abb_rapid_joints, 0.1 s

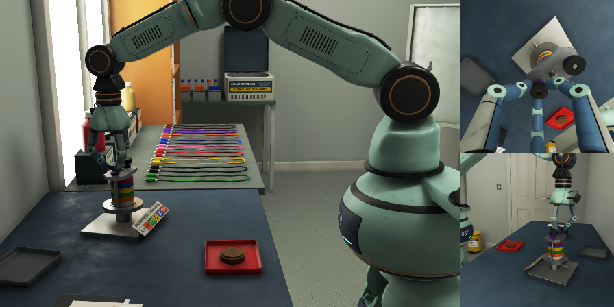R joints 12 53 59 0 64 163, 639 -141 172, 0 -1 -100, -100 -8 1, 24, tips 0 -18 146, 19 11 146, -17 11 146. Torso joints 319. Base. Camera 416 1029 516, -5 -96 -26, -100 5 0
MoveAbsJ [12.2,52.9,59.0,0.3,64.3,162.8], vmax, fine, tool0;
g_MoveTo 24.0;
Set_thumb [0.0,-17.7,146.1];
Set_index [19.3,11.4,145.8];
Set_middle [-17.0,10.5,145.8];
Set_torso [319.3];
Set_base [0.0,0.0,0.0];

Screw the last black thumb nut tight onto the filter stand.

MoveAbsJ [12.2,52.9,59.0,0.3,64.2,161.0], vmax, fine, tool0;
g_MoveTo 28.8;
Set_thumb [0.0,-21.2,146.1];
Set_index [22.3,12.9,145.8];
Set_middle [-20.0,12.0,145.9];
Set_base [-0.1,0.0,0.0];
